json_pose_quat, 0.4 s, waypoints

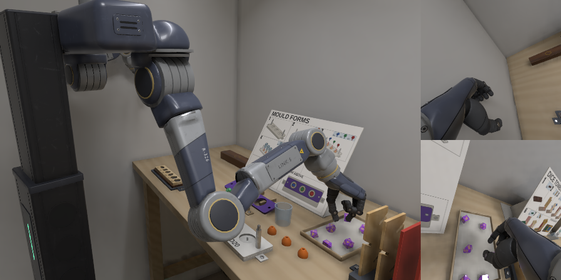R 444 -484 67, 0 1 -100, 71 -70 0, 8, tips 15 30 124, 16 62 125, 6 44 74, -10 40 66, -21 39 59. L 447 433 319, 0 4 -100, -99 -13 0, 54, tips 15 -12 124, 21 -81 126, 4 -82 125, -12 -84 122, -17 -78 109. Base. Camera -291 -759 469, 66 70 -26, 73 -69 -1
{"right": {"position": [0.444, -0.484, 0.067], "rotation": [0.003, -0.923, -0.384, -0.002], "gripper": 0.008, "thumb": [0.015, 0.030, 0.124], "index": [0.016, 0.062, 0.125], "middle": [0.006, 0.044, 0.074], "ring": [-0.010, 0.040, 0.066], "little": [-0.021, 0.039, 0.059]}, "left": {"position": [0.447, 0.433, 0.319], "rotation": [0.014, -0.750, 0.661, 0.013], "gripper": 0.054, "thumb": [0.015, -0.012, 0.124], "index": [0.021, -0.081, 0.126], "middle": [0.004, -0.082, 0.125], "ring": [-0.012, -0.084, 0.122], "little": [-0.017, -0.078, 0.109]}, "base": [0.000, 0.000, 0.000]}

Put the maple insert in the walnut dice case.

{"right": {"position": [0.445, -0.476, 0.071], "rotation": [-0.001, -0.923, -0.385, 0.001], "gripper": 0.010, "thumb": [0.015, 0.029, 0.125], "index": [0.015, 0.064, 0.125], "middle": [0.007, 0.043, 0.074], "ring": [-0.010, 0.041, 0.066], "little": [-0.020, 0.039, 0.060]}, "left": {"position": [0.449, 0.443, 0.314], "rotation": [0.016, -0.748, 0.663, 0.011], "gripper": 0.055, "ring": [-0.013, -0.082, 0.122], "little": [-0.033, -0.089, 0.108]}, "base": [0.000, 0.001, 0.003]}
